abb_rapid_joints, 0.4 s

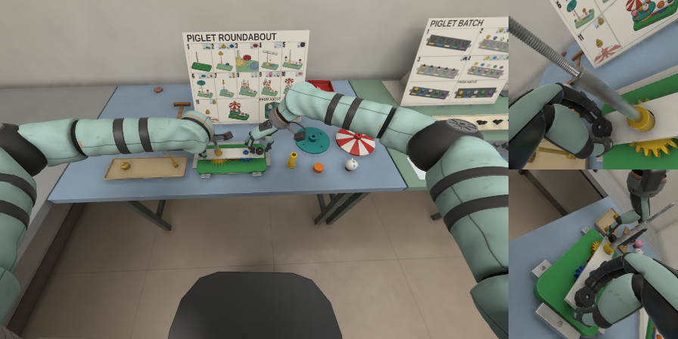R joints 83 38 -73 75 126 -64 -31, 549 -9 54, 0 0 -100, -3 100 0, 31, tips 12 17 105, 20 61 105, 5 61 105. L joints 80 54 -78 110 79 -110 145, 538 181 55, 0 0 -100, -84 -54 0, 30, tips 13 -18 104, 20 -61 105, 5 -61 105. Torso joints 192. Base. Head 1 46. Camera 170 2 518, 54 1 -84, 2 -100 0
T_ROB_R: MoveAbsJ [83.1,37.5,-73.2,74.9,125.7,-63.7,-31.0], vmax, fine, tool0;
T_ROB_R: g_MoveTo 31.2;
T_ROB_R: Set_thumb [12.1,17.2,104.5];
T_ROB_R: Set_index [19.8,61.1,105.4];
T_ROB_R: Set_middle [5.0,60.8,105.3];
T_ROB_L: MoveAbsJ [79.6,54.1,-77.7,110.1,79.2,-110.3,145.3], vmax, fine, tool0;
T_ROB_L: g_MoveTo 30.5;
T_ROB_L: Set_thumb [12.6,-18.0,104.3];
T_ROB_L: Set_index [20.0,-60.9,105.4];
T_ROB_L: Set_middle [5.0,-61.1,105.3];
Set_torso [192.4];
Set_base [0.0,0.0,0.0];
Set_head [1.0,46.0];

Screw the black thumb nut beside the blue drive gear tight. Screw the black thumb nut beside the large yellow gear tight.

T_ROB_R: MoveAbsJ [83.2,37.7,-73.3,75.3,125.1,-63.2,-30.8], vmax, fine, tool0;
T_ROB_R: g_MoveTo 20.1;
T_ROB_R: Set_thumb [13.1,23.2,104.5];
T_ROB_R: Set_index [19.8,56.1,105.4];
T_ROB_R: Set_middle [5.0,55.8,105.3];
T_ROB_L: MoveAbsJ [79.6,54.1,-77.8,110.1,79.3,-110.3,145.2], vmax, fine, tool0;
T_ROB_L: g_MoveTo 20.4;
T_ROB_L: Set_thumb [12.5,-22.9,104.3];
T_ROB_L: Set_index [20.0,-55.9,105.4];
T_ROB_L: Set_middle [5.0,-56.2,105.3];
Set_base [0.0,-0.1,0.0];
